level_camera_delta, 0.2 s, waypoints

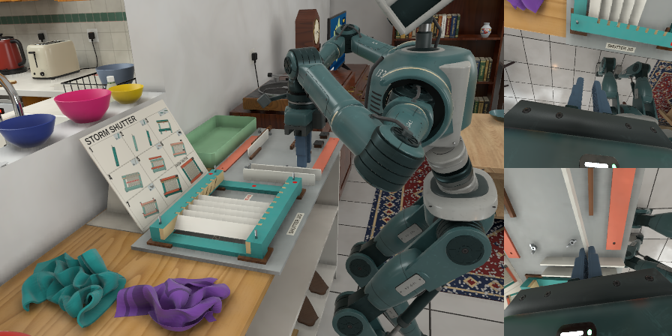R 133 505 1393, -10 100 2, 98 10 -15, 4. L 96 363 895, 0 100 0, 41 0 91, 18. Base. Camera 616, -2 39 92, 100 5 0

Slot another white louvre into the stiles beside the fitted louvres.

R469483457500471515496 L500500500 B500500500
